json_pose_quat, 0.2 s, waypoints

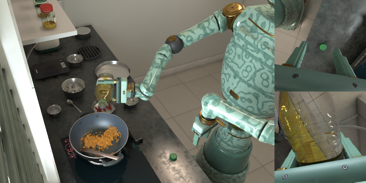R 720 -265 292, 91 -42 0, -11 -25 96, 70. L 419 117 216, 0 0 -100, 98 21 0, 57. Camera 1022 610 1107, -37 -65 -66, -89 45 5
{"right": {"position": [0.720, -0.265, 0.292], "rotation": [0.538, 0.643, 0.295, 0.459], "gripper": 0.070}, "left": {"position": [0.419, 0.117, 0.216], "rotation": [0.001, -0.629, -0.778, 0.002], "gripper": 0.057}}

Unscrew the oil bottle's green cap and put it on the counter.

{"right": {"position": [0.719, -0.265, 0.294], "rotation": [0.558, 0.629, 0.322, 0.435], "gripper": 0.065}, "left": {"position": [0.418, 0.117, 0.216]}}
